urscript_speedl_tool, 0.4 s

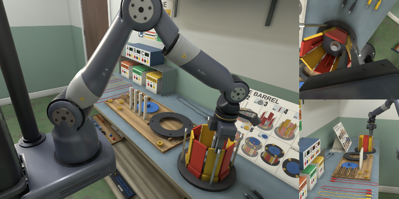R 252 433 510, -1 100 0, -12 0 -99, 13. Base. Camera 605, 2 45 89, 100 -4 0

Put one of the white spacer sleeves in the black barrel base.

speedl(in_tool([-0.077, -0.097, -0.123, 0.00, 0.00, 0.06]), a=5)
rq_move(210)
set_base([0.000, 0.000, 0.000])
